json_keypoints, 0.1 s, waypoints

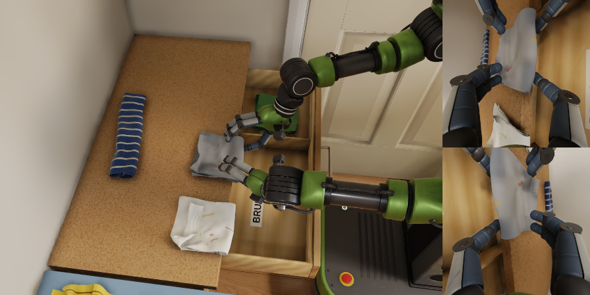R 540 -18 777, 78 37 -50, 53 0 84, 46, tips 0 -32 146, 12 31 147, -12 31 147. L 540 75 777, 71 -53 -45, -53 1 -85, 46, tips 0 32 145, 12 -31 146, -12 -32 146. Base. Camera 464 633 1697, 10 -56 -82, -99 -14 -3
{"right": {"points": [445.9, -62.7, 836.5, 522.3, -18.0, 749.0, 557.8, -18.1, 805.1], "thumb": [0.0, -32.2, 145.6], "index": [11.5, 31.1, 146.6], "middle": [-11.5, 31.3, 146.5]}, "left": {"points": [453.9, 139.3, 831.0, 522.2, 75.4, 748.9, 557.1, 74.9, 804.9], "thumb": [0.0, 31.9, 145.4], "index": [11.5, -31.0, 146.5], "middle": [-11.5, -31.6, 146.4]}, "base": [0.0, 0.0, 0.000]}

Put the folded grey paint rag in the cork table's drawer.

{"right": {"points": [443.0, -62.8, 846.4, 523.0, -18.2, 764.7, 550.8, -18.3, 808.2], "thumb": [0.0, -24.2, 145.7], "index": [11.5, 23.2, 146.6], "middle": [-11.5, 23.3, 146.5]}, "left": {"points": [451.4, 139.3, 841.7, 522.7, 75.3, 765.0, 550.4, 74.9, 808.1], "thumb": [0.0, 23.8, 145.4], "index": [11.5, -23.0, 146.5], "middle": [-11.5, -23.5, 146.4]}, "base": [0.4, -0.1, 0.000]}
